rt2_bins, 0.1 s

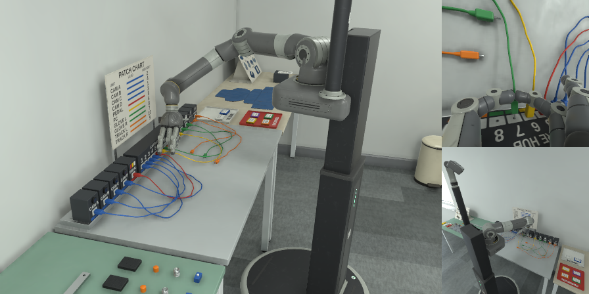R 655 104 48, -18 27 -95, -29 90 31, 0, tips 0 -13 158, 30 98 175, 0 8 160, -30 98 175. Base. Camera -402 1521 820, 45 -80 -40, -87 -50 1

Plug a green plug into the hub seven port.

0 128 128 128 128 128 128 255 128 128 128 128 131 127 128 128 128 128 131 127 128 128 128
